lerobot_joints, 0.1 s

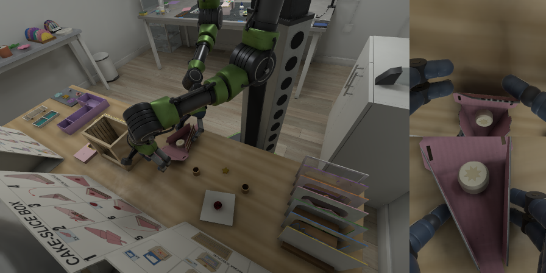R joints -45 -14 86 55 -31 55, 378 100 24, 63 31 -71, 43 -90 0, 59, tips 0 -37 146, 12 39 147, -12 38 147. L joints 7 8 85 34 -79 112, 534 219 77, -6 4 -100, 51 -86 -7, 46, tips 0 32 129, 12 -31 130, -12 -31 130. Torso joints 752. Base. Camera 496 638 593, -23 -63 -74, -89 45 -10
{"right_j1.pos": -45.4, "right_j2.pos": -13.5, "right_j3.pos": 86.2, "right_j4.pos": 54.9, "right_j5.pos": -31.3, "right_j6.pos": 54.9, "right_grip.pos": 46, "right_thumb_x.pos": 0.0, "right_thumb_y.pos": -37.4, "right_thumb_z.pos": 145.7, "right_index_x.pos": 11.5, "right_index_y.pos": 39.0, "right_index_z.pos": 146.9, "right_middle_x.pos": -11.5, "right_middle_y.pos": 37.7, "right_middle_z.pos": 146.7, "left_j1.pos": 6.6, "left_j2.pos": 7.9, "left_j3.pos": 84.6, "left_j4.pos": 33.9, "left_j5.pos": -79.1, "left_j6.pos": 112.5, "left_grip.pos": 36, "left_thumb_x.pos": 0.0, "left_thumb_y.pos": 32.3, "left_thumb_z.pos": 129.5, "left_index_x.pos": 11.5, "left_index_y.pos": -30.8, "left_index_z.pos": 130.3, "left_middle_x.pos": -11.5, "left_middle_y.pos": -30.7, "left_middle_z.pos": 130.0, "t1.pos": 752.1, "forward.pos": 0.0, "left.pos": 0.0, "turn_left.pos": 0.0}

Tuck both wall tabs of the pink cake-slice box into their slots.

{"right_j1.pos": -45.0, "right_j2.pos": -12.2, "right_j3.pos": 85.1, "right_j4.pos": 54.8, "right_j5.pos": -31.7, "right_j6.pos": 54.9, "right_grip.pos": 45, "right_thumb_x.pos": 0.0, "right_thumb_y.pos": -37.1, "right_thumb_z.pos": 145.6, "right_index_x.pos": 11.5, "right_index_y.pos": 37.4, "right_index_z.pos": 146.8, "right_middle_x.pos": -11.5, "right_middle_y.pos": 37.8, "right_middle_z.pos": 146.7, "left_j1.pos": 6.0, "left_j2.pos": 6.9, "left_j3.pos": 90.9, "left_j4.pos": 36.8, "left_j5.pos": -90.0, "left_j6.pos": 112.1, "left_grip.pos": 37, "left_thumb_x.pos": 0.0, "left_thumb_y.pos": 32.9, "left_thumb_z.pos": 129.7, "left_index_x.pos": 11.5, "left_index_y.pos": -31.0, "left_index_z.pos": 130.4, "left_middle_x.pos": -11.5, "left_middle_y.pos": -30.9, "left_middle_z.pos": 129.9, "t1.pos": 752.0, "forward.pos": 0.2, "left.pos": 0.0, "turn_left.pos": 0.0}
